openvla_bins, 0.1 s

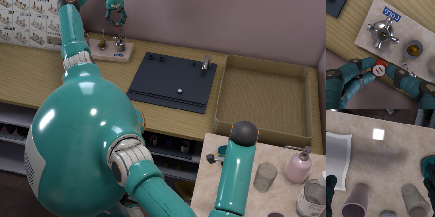R 203 225 1073, -2 68 73, 3 -73 68, 126, tips 0 -75 146, 12 74 147, -12 74 147. L -237 -439 1813, -1 69 72, -95 22 -22, 14, tips 0 16 145, 12 -16 146, -12 -15 146. Base. Camera 1187, 1 -68 -73

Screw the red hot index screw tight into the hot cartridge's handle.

128 128 128 128 128 128 255 128 128 128 128 128 128 128 128 128 128 128 128 128 128 128 0 128 128 128 128 128 128 128 128 128 127 129 137
